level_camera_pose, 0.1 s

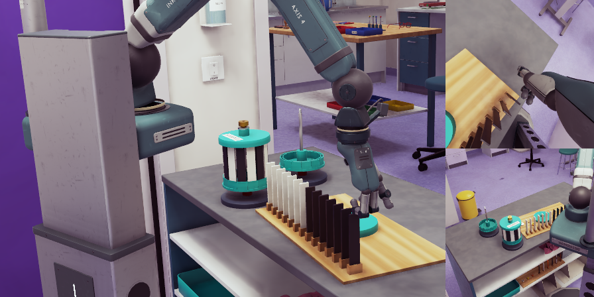R 233 463 1299, -19 80 57, 26 60 -76, 0, tips 60 98 79, 23 63 94, 4 65 99. Base. Camera 628, -2 25 97, 100 6 0
R558616575481580557526560424000t500500500i500500500m500500500 B500500500

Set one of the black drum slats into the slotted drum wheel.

R559617575481580557526560424000t505497501
